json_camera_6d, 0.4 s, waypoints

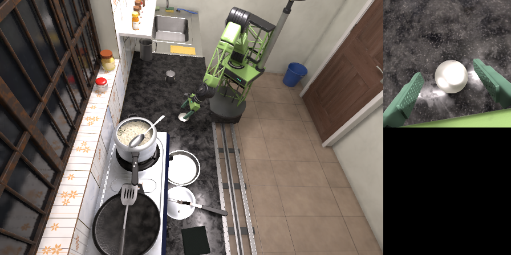R -54 -109 1556, -63 53 57, -17 -81 57, 94. Base. Camera 1248, 13 -59 -79
{"arm": {"position": [-0.054, -0.109, 1.556], "rotation": [-0.762, -0.261, -0.593, -0.165, -0.807, 0.567], "gripper": 0.094}, "base": [0.000, 0.000, 0.000]}

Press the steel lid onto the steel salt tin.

{"arm": {"position": [-0.055, -0.106, 1.560], "rotation": [-0.760, -0.260, -0.595, -0.170, -0.805, 0.569], "gripper": 0.094}, "base": [0.000, 0.000, 0.000]}
